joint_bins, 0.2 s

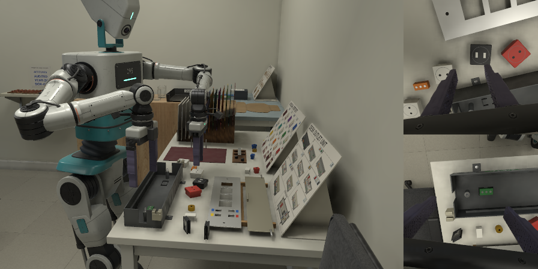R joints 45 69 -43 124 -100 102 -132, 362 -320 158, 0 0 -100, 0 100 0, 128. L joints 87 16 -100 94 86 -80 -95, 431 23 103, 0 0 -100, 10 -99 0, 52. Torso joints 391. Base. Camera 853 -1269 579, -29 92 -26, 95 30 1

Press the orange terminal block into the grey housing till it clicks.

128 128 128 129 128 128 128 255 128 128 128 128 128 128 128 103 128 130 128 133
